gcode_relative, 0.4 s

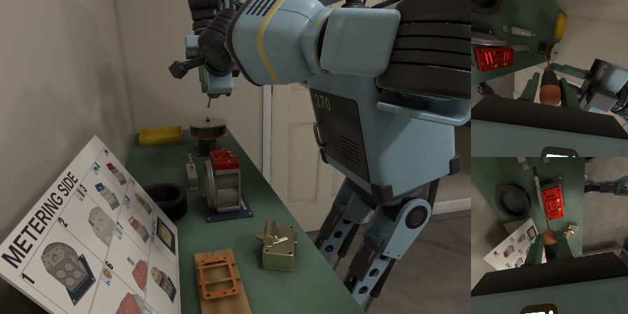R 444 16 1181, 0 18 -98, -100 0 0, 26. L 445 59 1192, 0 -89 -46, 0 -46 89, 39. Base. Camera 535 779 1276, -18 -92 -35, -98 20 -3

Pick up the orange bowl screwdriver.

T1 G91 G1 X0.0 Y0.0 Z0.0 A0.0 B0.0 C0.0 S10.7
T2 G91 G1 X0.0 Y0.0 Z0.0 A0.0 B0.0 C0.0 S11.1
